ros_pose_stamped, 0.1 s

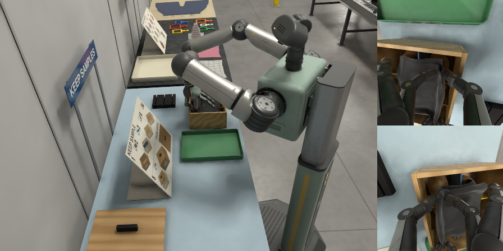R 641 -149 108, -14 -10 -99, -81 -57 17, 10, tips 0 -14 143, 23 94 136, 0 14 145, -23 97 134. L 539 -1 106, -14 -11 -98, 81 57 -18, 10, tips 0 14 144, 23 -95 135, 0 -13 145, -23 -94 136. Base. Camera -295 1126 1052, 50 -62 -60, -81 -59 -5
right_pose: {position: {x: 0.6412, y: -0.1491, z: 0.1077}, orientation: {x: 0.884, y: -0.459, z: -0.038, w: 0.075}}
right_gripper: {position: 0.0101}
right_thumb: {thumb_x: 0.0000, thumb_y: -0.0140, thumb_z: 0.1434}
right_index: {index_x: 0.0230, index_y: 0.0942, index_z: 0.1358}
right_middle: {middle_x: 0.0000, middle_y: 0.0138, middle_z: 0.1453}
right_ring: {ring_x: -0.0230, ring_y: 0.0966, ring_z: 0.1344}
left_pose: {position: {x: 0.5386, y: -0.0011, z: 0.1062}, orientation: {x: -0.459, y: -0.884, z: 0.080, w: 0.036}}
left_gripper: {position: 0.0099}
left_thumb: {thumb_x: 0.0000, thumb_y: 0.0144, thumb_z: 0.1438}
left_index: {index_x: 0.0230, index_y: -0.0945, index_z: 0.1355}
left_middle: {middle_x: 0.0000, middle_y: -0.0132, middle_z: 0.1452}
left_ring: {ring_x: -0.0230, ring_y: -0.0937, ring_z: 0.1364}
base: {forward: 0.0000, left: 0.0000, turn_left: 0.000}

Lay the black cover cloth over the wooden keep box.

right_pose: {position: {x: 0.6404, y: -0.1482, z: 0.1066}, orientation: {x: 0.884, y: -0.459, z: -0.039, w: 0.075}}
right_gripper: {position: 0.0318}
right_thumb: {thumb_x: 0.0000, thumb_y: -0.0258, thumb_z: 0.1454}
right_index: {index_x: 0.0230, index_y: 0.1024, index_z: 0.1289}
right_middle: {middle_x: 0.0000, middle_y: 0.0233, middle_z: 0.1472}
right_ring: {ring_x: -0.0230, ring_y: 0.1031, ring_z: 0.1286}
left_pose: {position: {x: 0.5386, y: -0.0009, z: 0.1055}, orientation: {x: -0.460, y: -0.884, z: 0.081, w: 0.036}}
left_gripper: {position: 0.0305}
left_thumb: {thumb_x: 0.0000, thumb_y: 0.0249, thumb_z: 0.1453}
left_index: {index_x: 0.0230, index_y: -0.1028, index_z: 0.1288}
left_middle: {middle_x: 0.0000, middle_y: -0.0229, middle_z: 0.1467}
left_ring: {ring_x: -0.0230, ring_y: -0.1019, ring_z: 0.1296}
base: {forward: 0.0001, left: -0.0001, turn_left: 0.000}
